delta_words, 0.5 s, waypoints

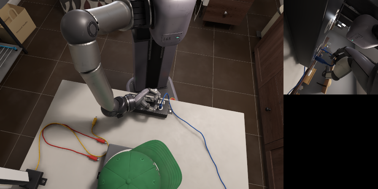R 84 676 317, 90 34 -26, 32 -12 94, 15, tips 14 20 90, 14 59 91, 5 37 62, -8 34 55. Base. Camera 755, 2 89 46, 100 -2 0

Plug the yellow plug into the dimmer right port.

R left 40 up 16 near 4 tipnear 24 ccw 14 tipleft 17 open 1t500500500i499500500m500500500r500500500 B500500500
